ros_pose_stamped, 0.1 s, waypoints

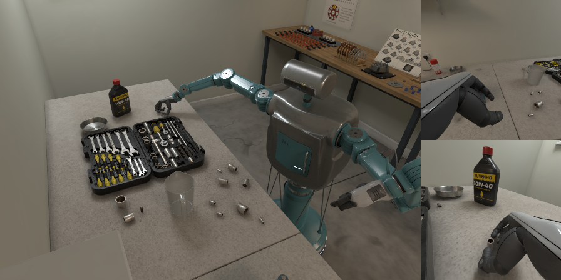R 392 -813 858, 56 16 -81, 32 -95 4, 15, tips 17 26 106, 17 68 108, 6 43 74. L 519 394 1143, -6 -61 -79, -100 9 0, 17, tips 15 -24 124, 15 -70 126, 7 -43 74. Base. Camera 1230 618 1807, -54 -62 -57, -76 65 1
right_pose: {position: {x: 0.3923, y: -0.8128, z: 0.8581}, orientation: {x: -0.938, y: -0.163, z: -0.304, w: 0.031}}
right_gripper: {position: 0.0149}
right_thumb: {thumb_x: 0.0172, thumb_y: 0.0258, thumb_z: 0.1065}
right_index: {index_x: 0.0170, index_y: 0.0681, index_z: 0.1082}
right_middle: {middle_x: 0.0064, middle_y: 0.0433, middle_z: 0.0742}
left_pose: {position: {x: 0.5193, y: 0.3941, z: 1.1427}, orientation: {x: 0.639, y: -0.697, z: 0.218, w: 0.240}}
left_gripper: {position: 0.0169}
left_thumb: {thumb_x: 0.0149, thumb_y: -0.0244, thumb_z: 0.1244}
left_index: {index_x: 0.0150, index_y: -0.0696, index_z: 0.1256}
left_middle: {middle_x: 0.0066, middle_y: -0.0430, middle_z: 0.0738}
base: {forward: 0.0000, left: 0.0000, turn_left: 0.000}

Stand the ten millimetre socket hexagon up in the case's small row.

right_pose: {position: {x: 0.3917, y: -0.8133, z: 0.8579}, orientation: {x: -0.945, y: -0.185, z: -0.268, w: 0.022}}
right_gripper: {position: 0.0151}
right_thumb: {thumb_x: 0.0174, thumb_y: 0.0256, thumb_z: 0.1064}
right_index: {index_x: 0.0170, index_y: 0.0683, index_z: 0.1085}
right_middle: {middle_x: 0.0064, middle_y: 0.0434, middle_z: 0.0736}
left_pose: {position: {x: 0.5203, y: 0.3941, z: 1.1421}, orientation: {x: 0.639, y: -0.699, z: 0.216, w: 0.239}}
left_gripper: {position: 0.0162}
left_thumb: {thumb_x: 0.0150, thumb_y: -0.0249, thumb_z: 0.1244}
left_index: {index_x: 0.0150, index_y: -0.0689, index_z: 0.1255}
left_middle: {middle_x: 0.0066, middle_y: -0.0431, middle_z: 0.0740}
base: {forward: 0.0001, left: 0.0002, turn_left: 0.000}
